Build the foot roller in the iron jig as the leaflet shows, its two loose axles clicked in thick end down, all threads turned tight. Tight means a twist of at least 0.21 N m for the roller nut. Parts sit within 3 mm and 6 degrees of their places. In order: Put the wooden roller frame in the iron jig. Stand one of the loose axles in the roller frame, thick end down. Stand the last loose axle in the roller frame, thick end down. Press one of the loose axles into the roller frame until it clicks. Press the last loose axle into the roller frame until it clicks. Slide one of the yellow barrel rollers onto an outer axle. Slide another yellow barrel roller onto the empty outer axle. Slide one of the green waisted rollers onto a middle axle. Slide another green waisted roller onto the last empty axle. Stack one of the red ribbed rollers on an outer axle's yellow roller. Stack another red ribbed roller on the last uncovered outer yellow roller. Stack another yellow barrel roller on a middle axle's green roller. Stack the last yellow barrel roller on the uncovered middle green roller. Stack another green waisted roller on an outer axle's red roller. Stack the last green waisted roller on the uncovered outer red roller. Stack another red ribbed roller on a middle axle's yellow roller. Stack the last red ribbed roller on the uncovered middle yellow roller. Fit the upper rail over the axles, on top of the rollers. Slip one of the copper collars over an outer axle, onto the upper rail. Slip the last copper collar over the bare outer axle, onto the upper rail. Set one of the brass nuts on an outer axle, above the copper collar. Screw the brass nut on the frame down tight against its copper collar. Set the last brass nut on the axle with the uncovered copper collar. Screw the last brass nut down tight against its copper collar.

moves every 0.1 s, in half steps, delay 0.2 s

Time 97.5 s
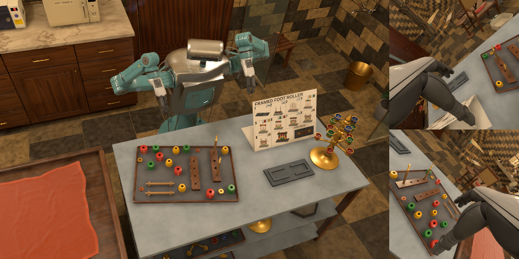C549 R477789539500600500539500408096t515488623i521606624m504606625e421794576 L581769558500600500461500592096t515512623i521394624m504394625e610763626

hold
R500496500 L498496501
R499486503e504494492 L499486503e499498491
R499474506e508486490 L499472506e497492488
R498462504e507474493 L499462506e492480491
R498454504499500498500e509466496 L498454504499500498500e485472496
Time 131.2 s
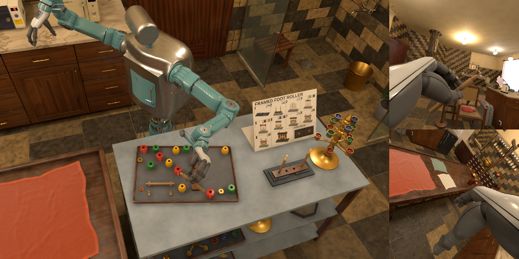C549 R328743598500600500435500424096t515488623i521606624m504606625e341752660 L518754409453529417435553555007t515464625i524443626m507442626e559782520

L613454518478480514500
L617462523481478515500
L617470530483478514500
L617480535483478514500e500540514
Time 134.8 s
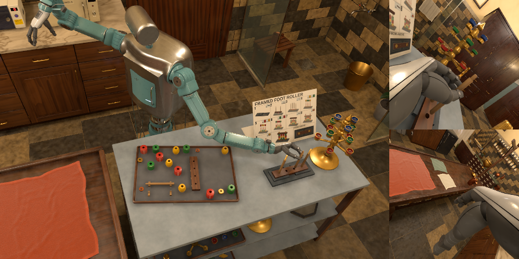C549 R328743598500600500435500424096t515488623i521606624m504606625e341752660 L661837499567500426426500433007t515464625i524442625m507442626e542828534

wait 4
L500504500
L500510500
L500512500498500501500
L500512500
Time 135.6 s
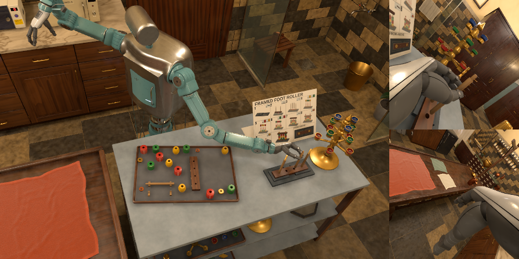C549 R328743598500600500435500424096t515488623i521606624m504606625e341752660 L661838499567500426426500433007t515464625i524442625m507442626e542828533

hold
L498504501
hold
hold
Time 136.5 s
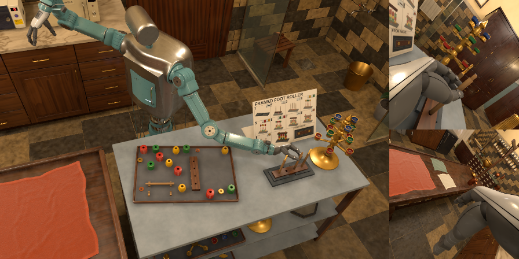C549 R328743598500600500435500424096t515488623i521606624m504606625e341752660 L660840499567500426426499433007t515464625i524442625m507442626e542828533

L500508500
hold
L500502500
hold
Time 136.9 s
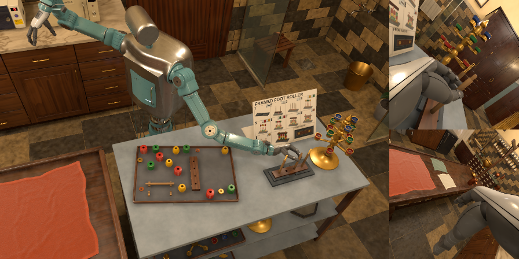C549 R328743598500600500435500424096t515488623i521606624m504606625e341752660 L660841499567500426426499433007t515464625i524442625m507442626e542828533

hold
L500506500
L500512500
L500510500
hold
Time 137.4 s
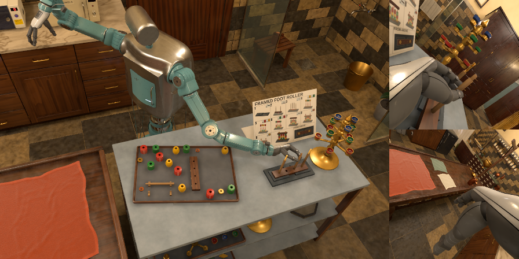C549 R328743598500600500435500424096t515488623i521606624m504606625e341752660 L660843499567500426426499433007t515464625i524442625m507442626e543827533

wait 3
L500502500
hold
L500502500501500502500
hold
hold
L500502500t502489496i499506498m499506497
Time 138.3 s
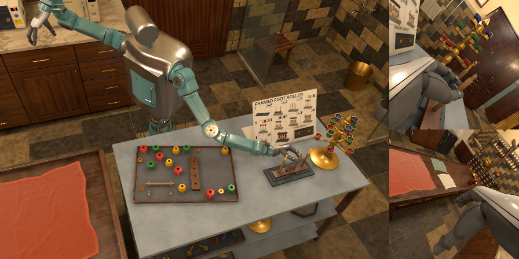C549 R328743598500600500435500424096t515488623i521606624m504606625e341752660 L660843499567501426426499433007t515464625i524442625m507442626e543827533

Lt500496499i500502499m500502499
Lt500501500i500499500m500499500
Lt500501500i500498500
Lt500502500i500498500m500498500
Lt500502500i500498500m500498500
Lt500506500i500495500m500494500
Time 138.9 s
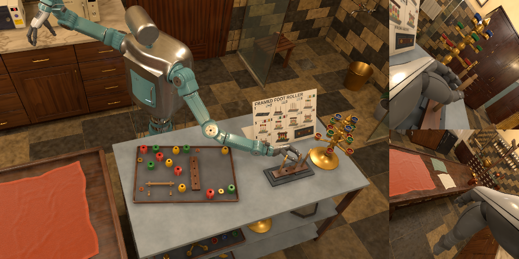C549 R328743598500600500435500424096t515488623i521606624m504606625e341752660 L660843499567501426426499433011t516466625i524440625m507440626e543827533

Lt500510500i500490500m500491500
Lt500508500i500492500
hold
hold
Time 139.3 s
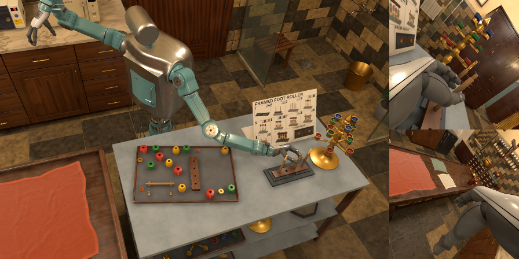C549 R328743598500600500435500424096t515488623i521606624m504606625e341752660 L660844499567501426426499433029t515475625i524431625m507432626e543827533

hold
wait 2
L500496500
L500480500
L500456500
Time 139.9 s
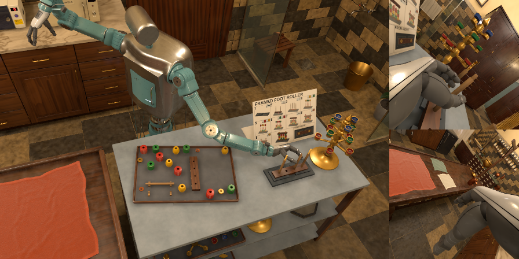C549 R328743598500600500435500424096t515488623i521606624m504606625e341752660 L660843499567501426426499433030t515476625i524431626m507431626e543827533

L501420502
L498390501
L486384497e496522529
L464396493499498498500e487518516
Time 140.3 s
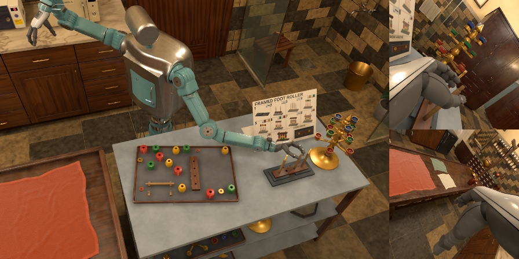C549 R328743598500600500435500424096t515488623i521606624m504606625e341752660 L660827500567501426426499433030t515476625i524431626m507431626e541831536

L426442487501494497500e441524484
L393488485499490496500e391524455
L375514482499488496500e362514438
L375516482499488496500e353490432
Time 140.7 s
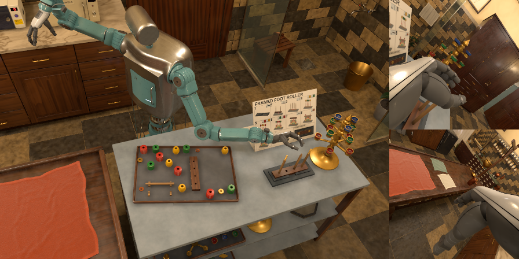C549 R329743598500600500435500424096t515488623i521606624m504606625e341752660 L646814497570500429429500430030t515476625i524431626m507431626e529836534

L391518484499488496500e369468434
L409514486499490496500e386446434
L419514487501492497500
L419516487501494497500e409378411
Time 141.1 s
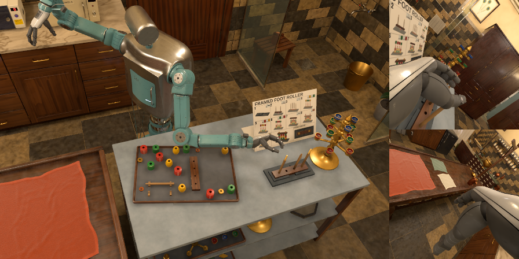C549 R328743598500600500435500424096t515488623i521606624m504606625e341752660 L621817495576497435435502424030t515476625i524431626m507431626e501830521

L417516483499494498500e425374427
L416514486499492498500
L405514487502490499500
L387518482503488501500
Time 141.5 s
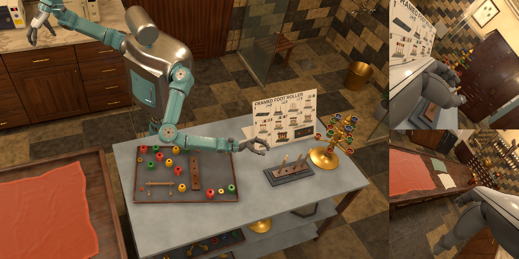C549 R328743598500600500435500424096t515488623i521606624m504606625e341752660 L605819492579496439439502421030t515476625i524431626m507431626e484806506

L376518480506486506500
L375520478508484512500e454388500
L376520477512484521500e471384503
L377520474514482529500e489384505
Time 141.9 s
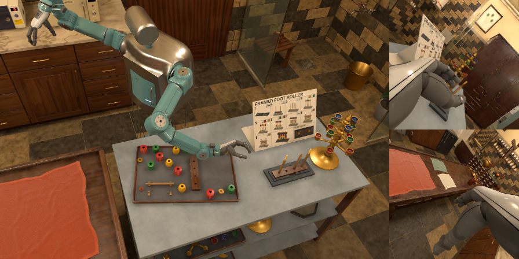C549 R328743598500600500435500424096t515488623i521606624m504606625e341752660 L580823489585502447447504415030t515476625i524431626m507431626e472783504

L376520472518480538500e504392507
L377522471520478544500
L380522472521478549500e506432513
L382524471518478553500e490460514
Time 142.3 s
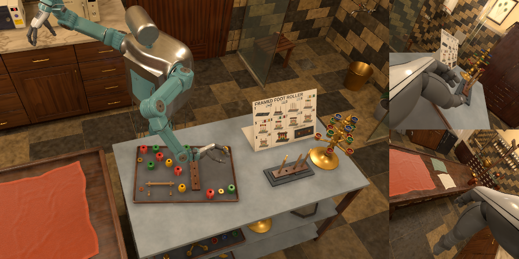C549 R328743598500600500435500424096t515488623i521606624m504606625e341752660 L550829483587535465461503408030t515476625i524431626m507431626e471759506

L382524471517478554500e486480512
L382524471515478555500e490492507
L383526470513480556500e497502499
Re499502498 L383530470511480555500e503514493
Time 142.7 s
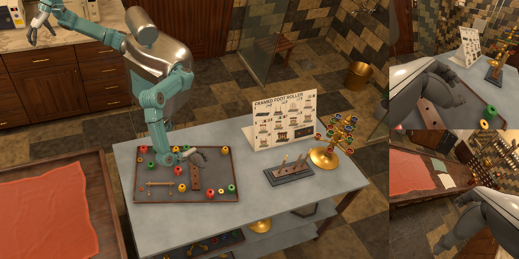C549 R328743598500600500435500424096t515488623i521606624m504606625e341752660 L527834479573566482474502403030t515476625i524431626m507431626e469753508

L385530471506478556500e508520490
L386528473505478557500e513522487
L387528472505478557500e514532486
L387532472502478557500e513538484
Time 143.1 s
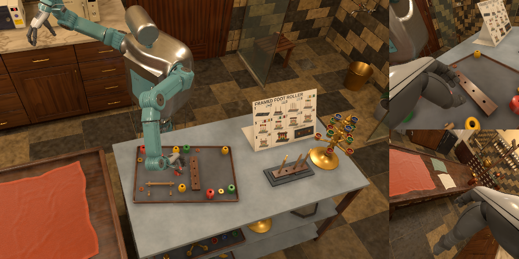C549 R328743598500600500435500424096t515488623i521606624m504606625e341752660 L498841474537593497490501400030t515476625i524431626m507431626e471756507

L398548474498480552500e511550483
L415568480498484544500e511566483
L445570486498490530500e507568488
L477562494497494514500e501556494
